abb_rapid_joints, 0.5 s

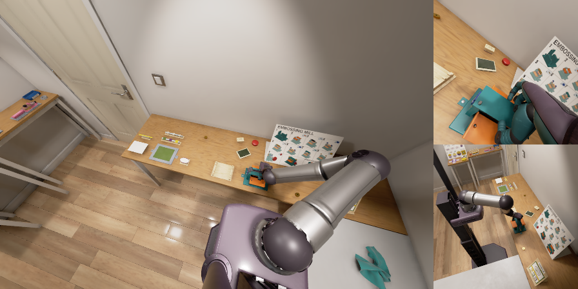R joints 39 84 33 115 13 -46 -54, 455 12 911, -4 3 -100, 100 1 -4, 30, tips 17 16 109, 17 77 108, 6 45 64, -10 42 57, -22 41 52. Torso joints 949. Base. Camera 11 173 1823, 53 16 -83, 28 -96 0
MoveAbsJ [38.9,83.8,33.2,115.0,12.5,-45.8,-53.7], vmax, fine, tool0;
g_MoveTo 29.6;
Set_thumb [16.6,16.2,108.5];
Set_index [16.8,76.5,107.7];
Set_middle [6.0,45.1,63.7];
Set_ring [-9.8,42.3,56.6];
Set_little [-22.0,41.3,51.7];
Set_torso [949.4];
Set_base [0.0,0.0,0.0];

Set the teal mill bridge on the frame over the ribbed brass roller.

g_MoveTo 39.9;
Set_thumb [15.0,8.6,119.9];
Set_index [15.8,86.6,119.8];
Set_middle [6.0,44.1,66.7];
Set_ring [-9.8,41.3,58.6];
Set_little [-22.0,41.3,53.7];
Set_base [0.0,0.2,0.0];
